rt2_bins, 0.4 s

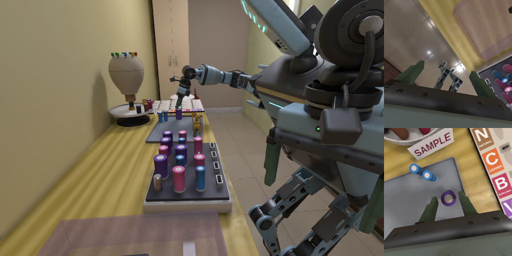R 408 -640 96, 31 -14 -94, -40 -92 0, 50. L 404 331 219, 0 0 -100, 47 -88 0, 110. Base. Camera 619 498 414, -23 -90 -38, -97 26 -2

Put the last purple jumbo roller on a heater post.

0 127 128 119 128 128 128 139 128 128 128 128 128 128 0 128 128 128
